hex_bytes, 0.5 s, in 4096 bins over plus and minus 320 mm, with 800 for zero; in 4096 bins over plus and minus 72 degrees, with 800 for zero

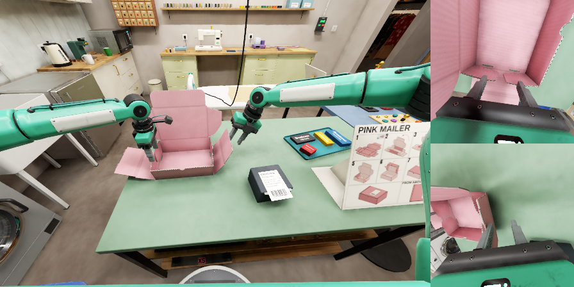R 85 407 479, -39 92 -3, 91 39 9, 40. L -263 434 433, -1 100 -2, 13 -2 -99, 68. Base. Head -1 41. Camera 523, 0 66 75, 100 0 0

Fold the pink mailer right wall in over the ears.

80068383E7AC7F78056087FE7FE81980D7FD7EF6AE800800800800800
